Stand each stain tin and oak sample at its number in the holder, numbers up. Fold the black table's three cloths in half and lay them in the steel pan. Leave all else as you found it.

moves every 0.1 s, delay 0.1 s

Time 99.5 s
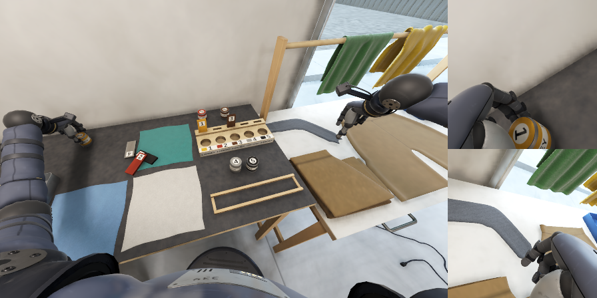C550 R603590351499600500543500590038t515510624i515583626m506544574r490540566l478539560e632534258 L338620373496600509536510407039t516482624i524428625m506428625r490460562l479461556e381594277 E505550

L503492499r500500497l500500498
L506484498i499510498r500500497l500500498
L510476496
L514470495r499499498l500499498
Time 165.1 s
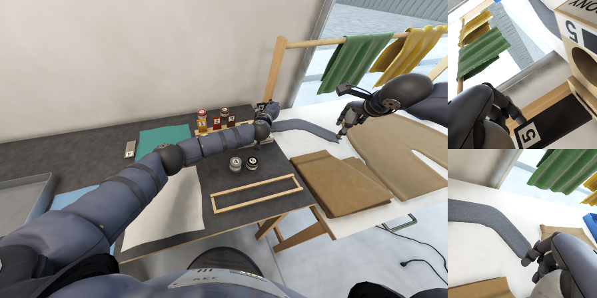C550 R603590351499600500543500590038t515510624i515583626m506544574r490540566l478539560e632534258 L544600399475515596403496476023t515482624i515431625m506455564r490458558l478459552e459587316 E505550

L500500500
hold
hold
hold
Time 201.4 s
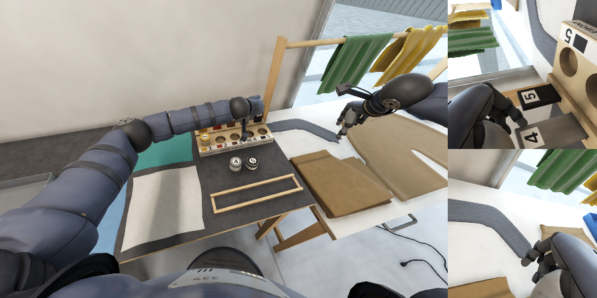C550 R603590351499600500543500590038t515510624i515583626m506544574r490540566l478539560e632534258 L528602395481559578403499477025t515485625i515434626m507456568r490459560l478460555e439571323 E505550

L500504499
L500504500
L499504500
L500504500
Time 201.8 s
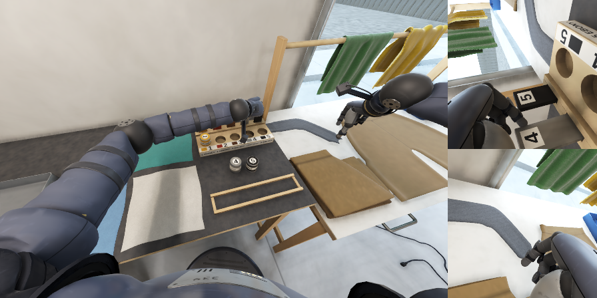C550 R603590351499600500543500590038t515510624i515583626m506544574r490540566l478539560e632534258 L528604395481559578403499477025t515485625i515434626m507456568r490459560l478460555e439572323 E505550

L500504500
L500504500
L500504500
L500504500
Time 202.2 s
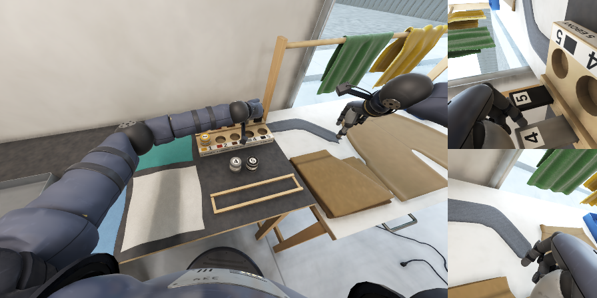C550 R603590351499600500543500590038t515510624i515583626m506544574r490540566l478539560e632534258 L528606395481559578403499477025t515485625i515434626m507456568r490459560l478460555e439573323 E505550

L500504499
L500504499
hold
hold
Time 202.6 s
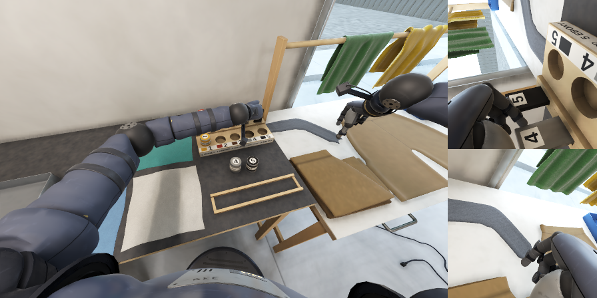C550 R603590351499600500543500590038t515510624i515583626m506544574r490540566l478539560e632534258 L528607395481559578403499477025t515485625i515434626m507456568r490459560l478460555e439574322 E505550

hold
Lt500497500i501503500
Lt499500500i500501500
Lt500502500i500499500
Lt500503500i500497500
Lt500504500i500496500
Lt500507500i500489500m500500502r500500502l500500501
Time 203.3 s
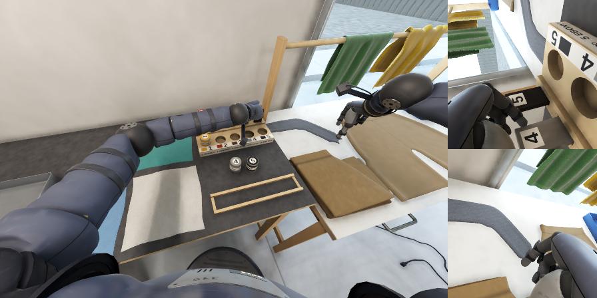C550 R603590351499600500543500590038t515510624i515583626m506544574r490540566l478539560e632534258 L528607395481559578403499477029t515488625i515432626m507456568r490459560l478460555e440574322 E505550

Lt500504500i500488499m500501503r500501503l500500502
Lt500499500m499500504r500501504l500500503
Lt500495499i500496499m499500504
Lt500495500r500500502
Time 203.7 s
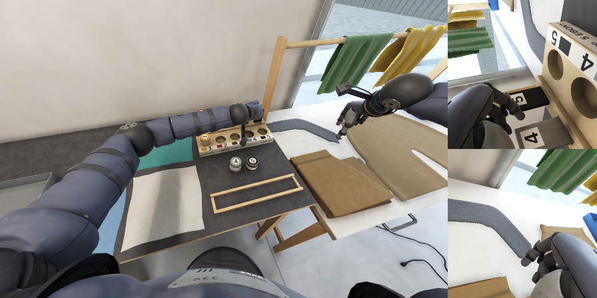C550 R603590351499600500543500590038t515510624i515583626m506544574r490540566l478539560e632534258 L528607395481559578403499477038t515491625i515420625m506456572r490460564l478460557e440574322 E505550

Lm500500502r500500502l501500501
Ll501500501
L499500500
L498500500l500501501
L498500499
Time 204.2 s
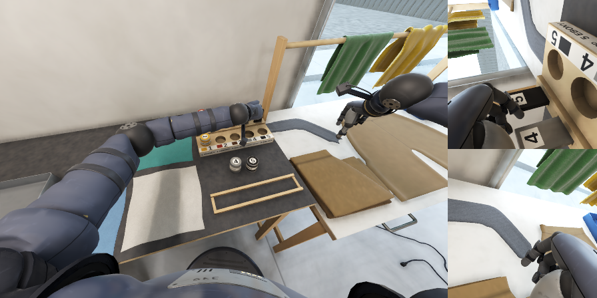C550 R603590351499600500543500590038t515510624i515583626m506544574r490540566l478539560e632534258 L528607395481559578403499477034t515487625i515419625m506456574r490460566l479460558e439574322 E505550

L497500499
L497500499
hold
L498500500
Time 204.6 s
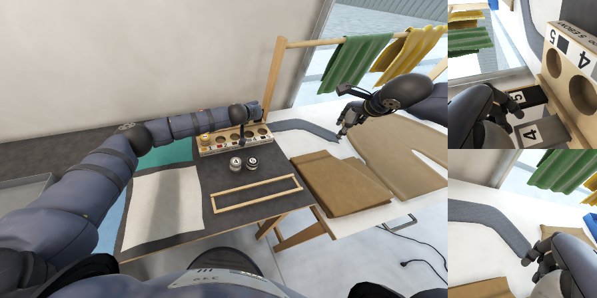C550 R603590351499600500543500590038t515510624i515583626m506544574r490540566l478539560e632534258 L527607394481559578403499477034t515487625i515419625m506456574r490460566l478461559e438574322 E505550

hold
hold
hold
L501492495e498492502
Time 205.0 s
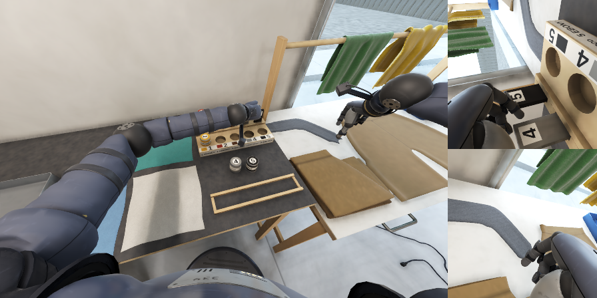C550 R603590351499600500543500590038t515510624i515583626m506544574r490540566l478539560e632534258 L526608394481559578403499477034t515487625i515419625m506456574r490460566l478461559e438574322 E505550

L502483491
L501476487499499500500
L498474485498498499500
L489478484496495496500
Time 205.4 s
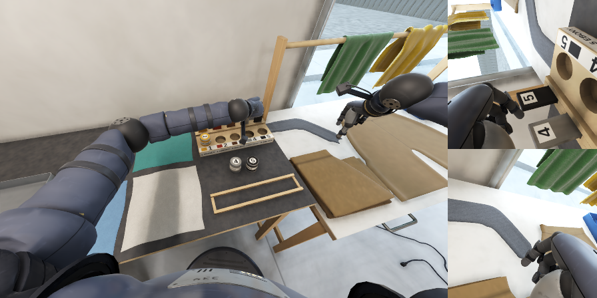C550 R603589351499600500543500590038t515510624i515583626m506544574r490540566l478539560e632534258 L526598389481561577403500476034t515487625i515419625m506456574r490460566l478461559e436569323 E505550

L479484485493492494500
L474488487491490493500
L472490488491489492500
L471492487490489492500
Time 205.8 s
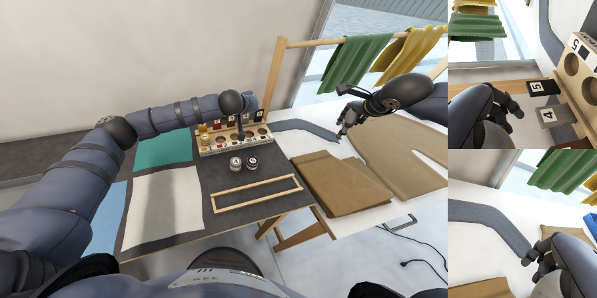C550 R603589351499600500543500590038t515510624i515583626m506544574r490540566l478539560e632534258 L516593383478571567407506463034t515487625i515419625m506456574r490460566l478461559e427568322 E505550

L471492487490489492500
L471491488491489493500
L471491488490489493500e478496494
L470493488490489492500e478496493
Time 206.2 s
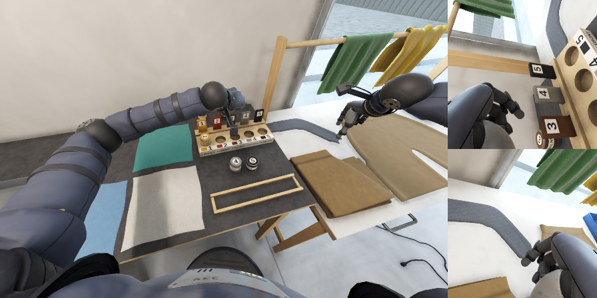C550 R603589351499600500543500590038t515510624i515583626m506544574r490540566l478539560e632534258 L503590376477583552416510447034t515487625i515419625m506456574r490460566l478461559e417568320 E505550

L469496489490488492500e476499491
L468500491490488492500
L467503492490489493500
L466504492491489493500
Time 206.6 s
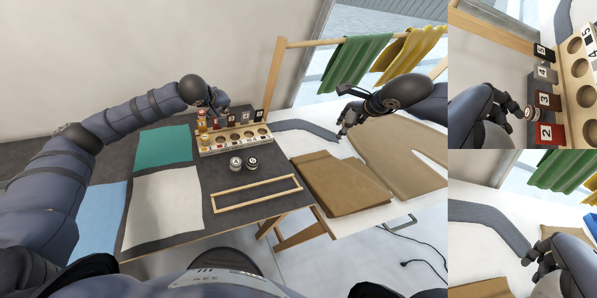C550 R603589351499600500543500590038t515510624i515583626m506544574r490540566l478539560e632534258 L489590372481592535428511432034t515487625i515419625m506456574r490460566l478461559e407569315 E505550

L466504492491489492500
L467504492490489492500
L467505492490489492500
L466505492490489492500
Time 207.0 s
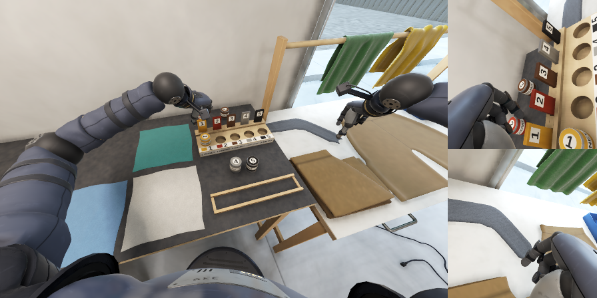C550 R603589351499600500543500590038t515510624i515583626m506544574r490540566l478539560e632534258 L475592367488597519442508419034t515487625i515419625m506456574r490460566l478461559e396570308 E505550

L466505492490490493500
L469504492492490493500
L473503493493491494500
L478503495494493495500
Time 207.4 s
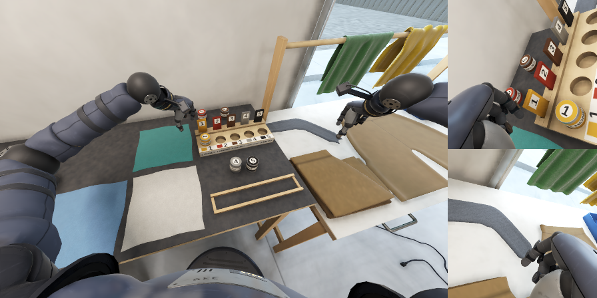C550 R603589351499600500543500590038t515510624i515583626m506544574r490540566l478539560e632534258 L461594364497600505455503411034t515487625i515419625m506456574r490460566l478461559e386570299 E505550

L483502497495495496500e488495489
L491501498497497498500
hold
hold
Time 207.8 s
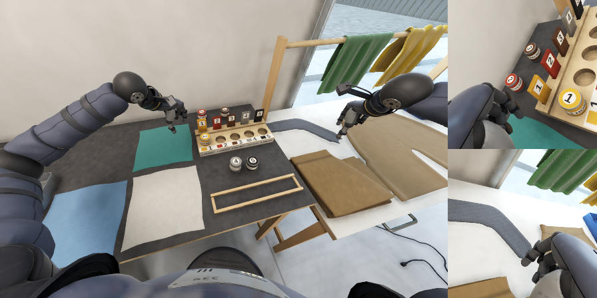C550 R603589351499600500543500590038t515510624i515583626m506544574r490540566l478539560e632534258 L457594362501600500460500408034t515487625i515419625m506456574r490460566l478461559e383569296 E505550

hold
B500500504
B500500514
B500500529
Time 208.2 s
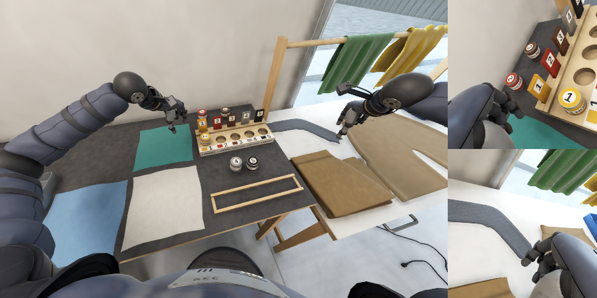C550 R603589351499600500543500590038t515510624i515583626m506544574r490540566l478539560e632534258 L457594362500600500460500408034t515487625i515419625m506456574r490460566l478461559e383569296 E505550

R498500501 L498500500 B500500543
L497501500 B500500555
R498499501 B500500564
L498500499 B500500569
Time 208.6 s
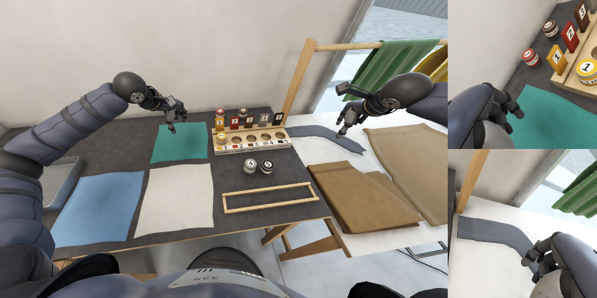C550 R602589352499600500543500590038t515510624i515583626m506544574r490540566l478539560e632534258 L457594362500600500460500408034t515487625i515419625m506456574r490460566l478461559e383569296 E505550

R499499500 B500500571
B500500570
B500500565
B500500557
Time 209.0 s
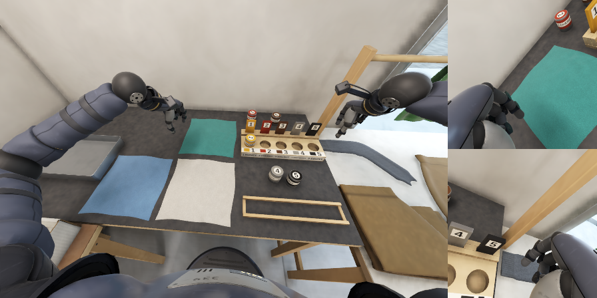C550 R602589352499600500543500590038t515510624i515583626m506544574r490540566l478539560e632534259 L456594362500600500460500408034t515487625i515419625m506456574r490460566l478461559e383569296 E505550

R501500499 L501499500 B500500546
L502499500 B500500533
R502500499 B500500518
R502501499 L502500500
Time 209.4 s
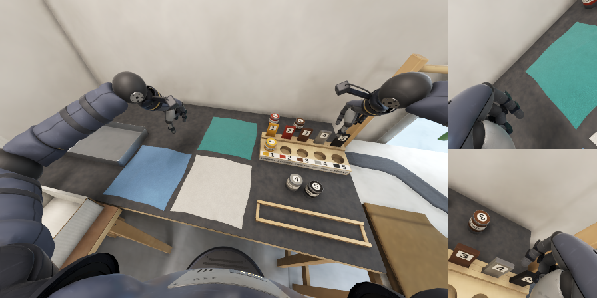C550 R602589352499600500543500590038t515510624i515583626m506544574r490540566l478539560e632534258 L457594362501600500460500408034t515487625i515419625m506456574r490460566l478461559e383569296 E505550

R502501498 L502500500
R501500499
hold
hold
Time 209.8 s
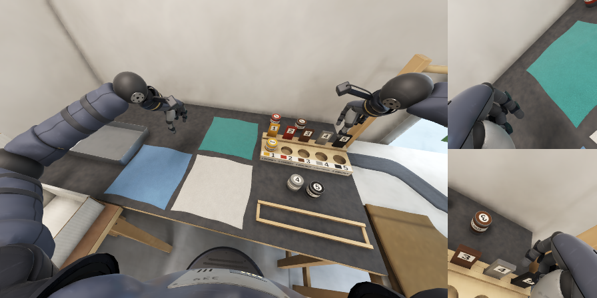C550 R603589351499600500543500590038t515510624i515583626m506544574r490540566l478539560e632534258 L457594362500600500460500408034t515487625i515419625m506456574r490460566l478461559e383569296 E505550

hold
hold
hold
Rt500498500i501503500m500500503
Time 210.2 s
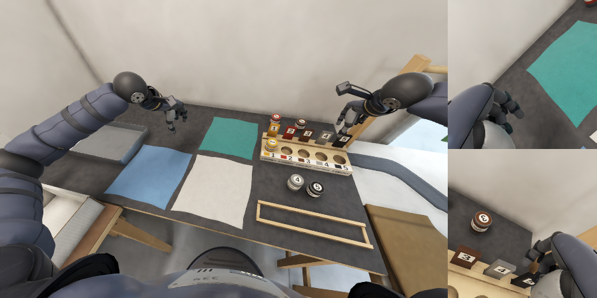C550 R603589351499600500543500590038t515510624i515583626m506544574r490540566l478539560e632534258 L457594362500600500460500408034t515487625i515419625m506456574r490460566l478461559e383569296 E505550

Rt500492501i503510501m499502519
Rt500484500i505517500m498522541
Rt500481499i507517499m499547546
Rt500486498i506511498m501559530
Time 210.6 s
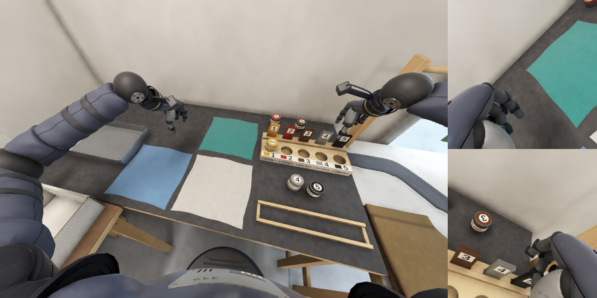C550 R603589351499600500543500590071t515495625i520600626m504563615r490540566l478539560e632534258 L457594362500600500460500408034t515487625i515419625m506456574r490460566l478461559e383569296 E505550

Ri504506498m502541510
Rm501521500
hold
Rt500499500m500503500
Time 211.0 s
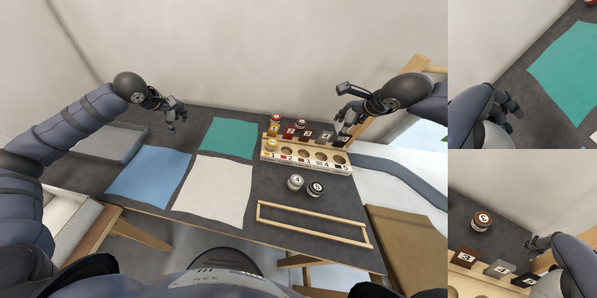C550 R603589351499600500543500590096t515488623i524606624m506605625r490540566l478539560e632534258 L457594362500600500460500408034t515487625i515419625m506456574r490460566l478461559e383569296 E505550

hold
hold
R498501508500499500500t500504501i500494502m500497500
R497501518501497500500t500512502i500483502m500488500
R495502528501495499500t500514501i500484501
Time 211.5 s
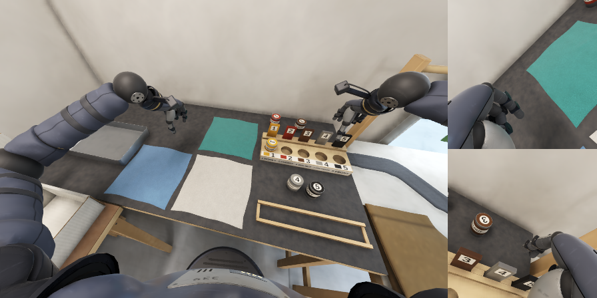C550 R602589355499600501541500591095t515491624i524599626m506602625r490540566l478539560e631534261 L457594362500600500460500408034t515487625i515419625m506456574r490460566l478461559e383569297 E505550

R494503535501495499500t500512501i500489500m500488500
R493503540502494499500t500507500i500498499m500490500
R493503543502493499500i500497500m500495500
R492504544502493499500t500502498i500498500m500496500e479498533
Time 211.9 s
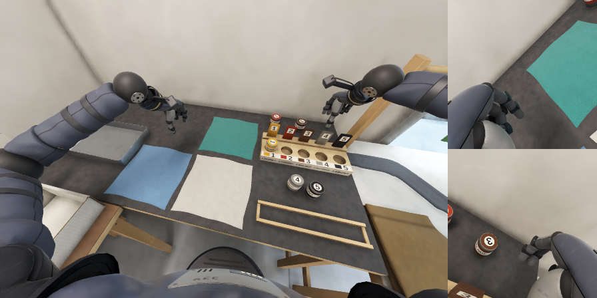C550 R599591372501600502532498595069t515504625i524588625m506588625r490540566l478539560e624533274 L457594362500600500460500408034t515487625i515419625m506456574r490460566l478461559e383569296 E505550

R492506544503493499500t500498500i500497500m500497500
R494512540502494499500t500505500i500495500m500494499r500501498l501500499
R496520533502496500500t500501500i500499500m500499500r500501500l501500500
R497527525502498500500t500508500i500498500m500498500r500500499l500500499
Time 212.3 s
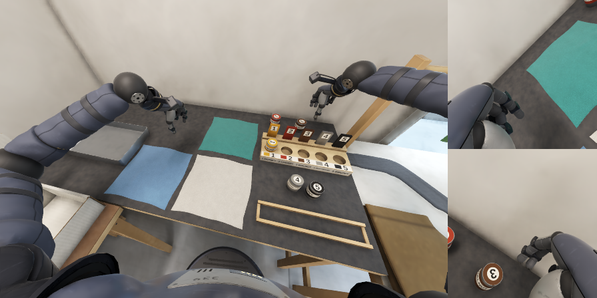C550 R597596389501600504524496597062t515507625i524584625m506584625r490541565l479539559e615536288 L457595362500600500460500408034t515487625i515419625m506456574r490460566l478461559e383569296 E505550

R498530517t500500499i500503500m500503501r500500501l500500501
R499527512m500502500
R500520509t500498500
R500511504
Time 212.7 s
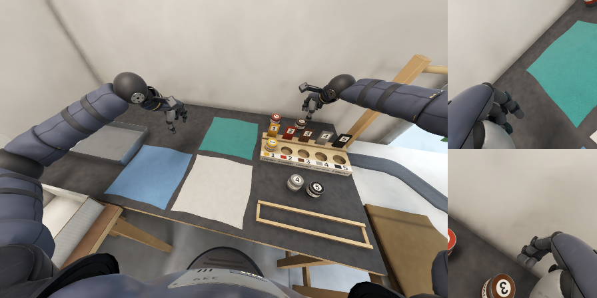C550 R596608396501600505523495597064t515507624i524586625m506587625r490540566l479539560e610542294 L457594362500600500460500408034t515487625i515419625m506456574r490460566l478461559e383569296 E505550

R500503501
hold
hold
R500503500
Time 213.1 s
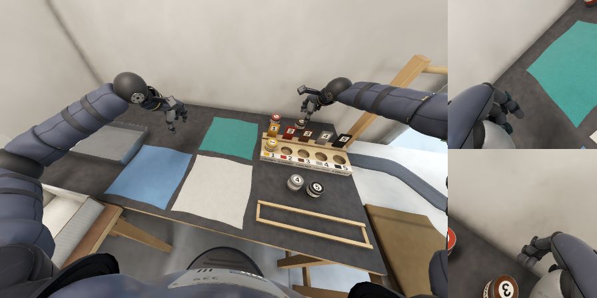C550 R596609396501600505523495597064t515507625i524587625m506587625r490540566l479539560e610542294 L457594362500600500460500408034t515487625i515419625m506456574r490460566l478461559e383569296 E505550

R500507500
R500513499
R500516499
R500517500
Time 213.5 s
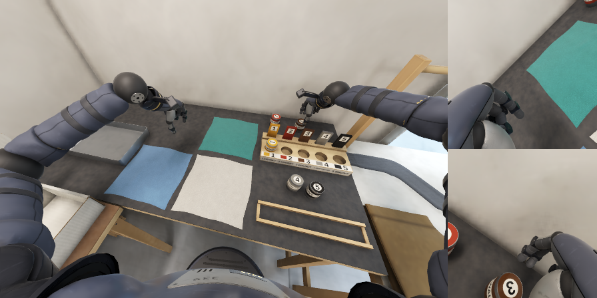C550 R596614396501600505523495597064t515507625i524587625m506587625r490540566l479539560e610545295 L457594362500600500460500408034t515487625i515419625m506456574r490460566l478461559e383569296 E505550

R499517500
R499514499
R500509500
R501504500
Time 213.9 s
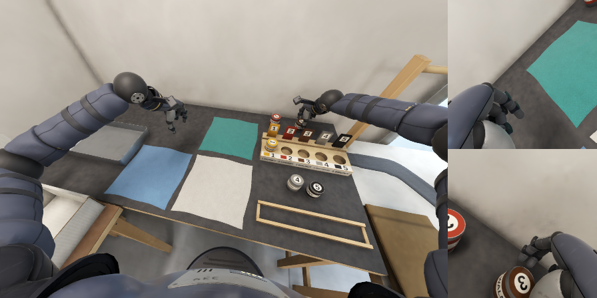C550 R596620396501600505523495597064t515507625i524587625m506587625r490540566l479539560e609548295 L457594362500600500460500408034t515487625i515419625m506456574r490460566l478461559e383569296 E505550

hold
hold
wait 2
Rt500503500i500496500m500496500
Rt500504500i500495500m500495500
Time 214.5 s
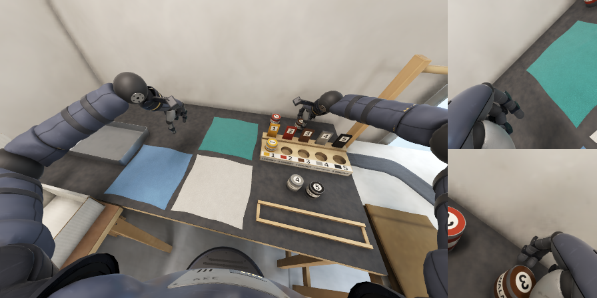C550 R596620396501600505523494597063t515508625i524586625m506586625r490540566l479539560e609548295 L457594362500600500460500408034t515487625i515419625m506456574r490460566l478461559e383569296 E505550

Ri500495500m500495500
Rt500504500i500495500m500495500
Rt500504500i500495500m500495500
Ri500495500m500495500
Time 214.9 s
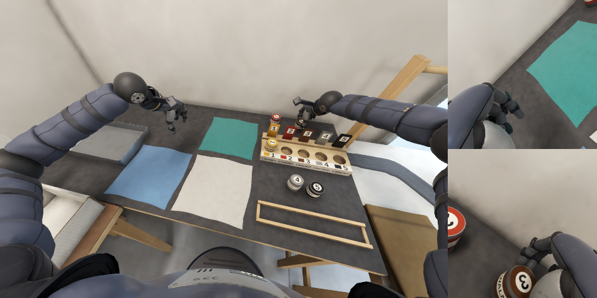C550 R596620396501600505523494597052t515513625i524579625m506579625r490540566l479539560e609548295 L457594362500600500460500408034t515487625i515419625m506456574r490460566l478461559e383569296 E505550

Rt500504500i500495500m500495500
Rt499504500i500495500m500495500
Rt499504500i500495500m500495500
Rt500505500i500495500m500495500
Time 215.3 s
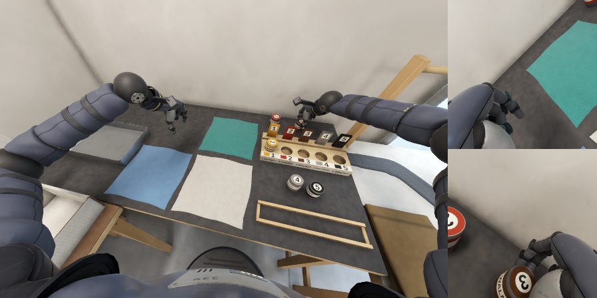C550 R596620396501600505523494597043t515516625i524574626m506574625r490540566l479539560e609548295 L457594362500600500460500408034t515487625i515419625m506456574r490460566l478461559e383569296 E505550

Rt500504499i500498499m500499499
Rt501512498i499496499m500496498r500500498l500500498
Rt502519496i499492498m500492497r500500497l501500497
Rt502520496i499490498m500491497
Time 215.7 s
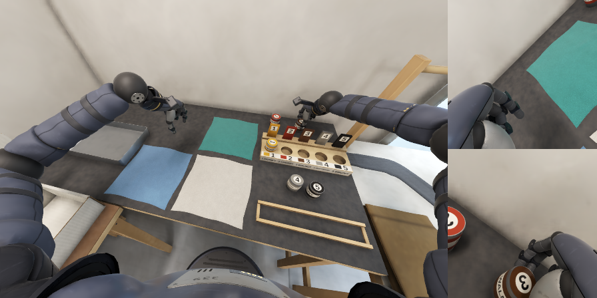C550 R596620396501600505523495597040t515518624i524573625m506573625r490540564l479539558e609548295 L457594362500600500460500408034t515487625i515419625m506456574r490460566l478461559e383569296 E505550

Rt501520496i499489498m500489497r500500497l501501497
Rr500500497
Rt501520496l500500498
Rr500500497l500500498
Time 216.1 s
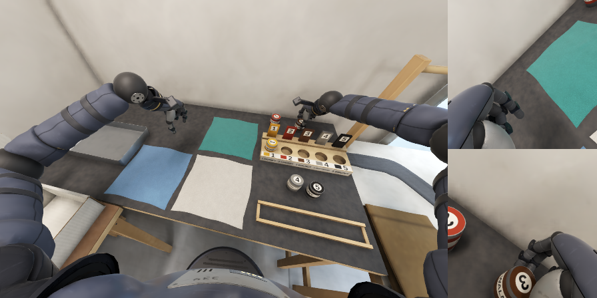C550 R596620396501600505523494597039t515518624i524572625m506572625r490540561l479540555e609548295 L457594362500600500460500408034t515487625i515419625m506456574r490460566l478461559e383569296 E505550

hold
R500498499r500501497l500501498
R499491499
R500483499
R500473498r500501498l500501498e503485496
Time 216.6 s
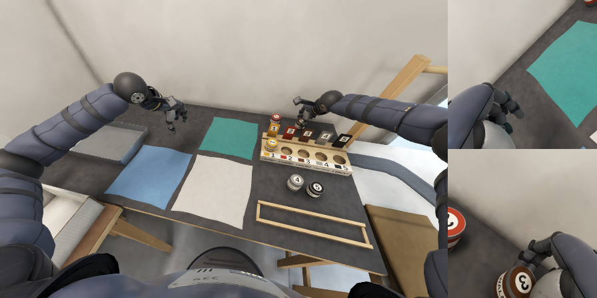C550 R595617396501600505523494597039t515518624i524572625m506572625r490541558l479541553e610546295 L457595362500600500460500408034t515487625i515419625m506456574r490460566l478461559e383569296 E505550

R499465497e503480495
R499459498
R499457497r499501499
R498459494
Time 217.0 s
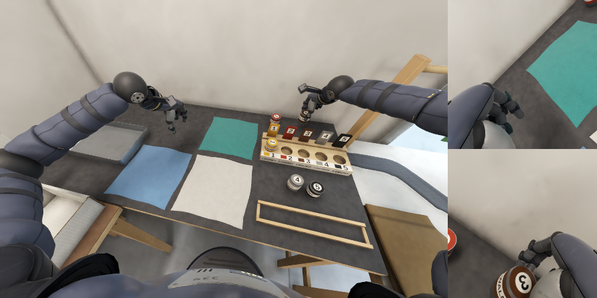C550 R595602395501600506523494597039t515518624i524572625m506572625r490542556l478541551e611537292 L457594362500600500460500408034t515487625i515419625m506456574r490460566l478461559e383569296 E505550

R497464489499500500500
R495473481
R494481473
R493490465
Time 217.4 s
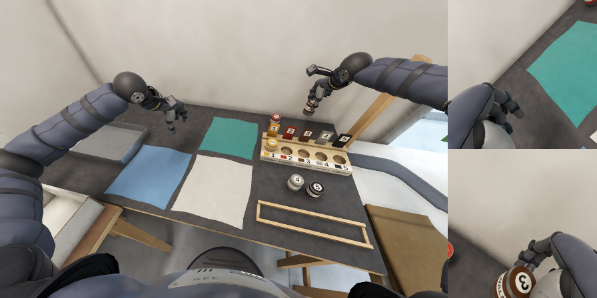C550 R594588388501600505523495597039t515518624i524572625m506572625r490542556l478541551e616531285 L457594362500600500460500408034t515487625i515419625m506456574r490460566l478461559e383569296 E505550

R491496460
R490499458
R490500457e517497472
R490501457e516499472
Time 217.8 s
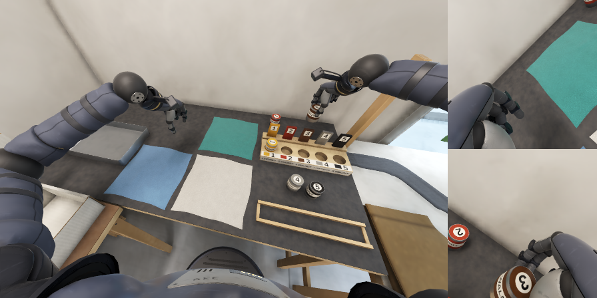C550 R590586371501600505523494597039t515518624i524572625m506572625r490542556l478541551e624530273 L457594362500600500460500408034t515487625i515419625m506456574r490460566l478461559e383569296 E505550

R490502458e515503474
R492507463e512506479
R493514471e509507485
R495525481e506509492
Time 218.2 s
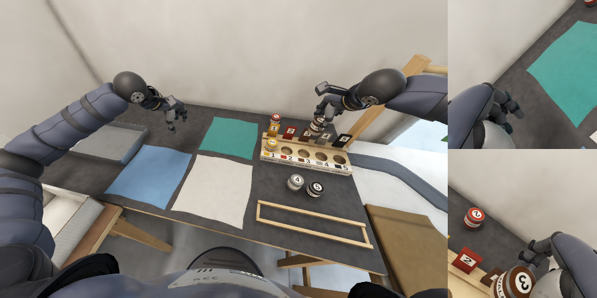C550 R586588354502600505523494597039t515518624i524572625m506572625r490542556l478541551e630532264 L457594362500600500460500408034t515487625i515419625m506456574r490460566l478461559e383569297 E505550

R497533490
R499535496
R501534500
R501529501
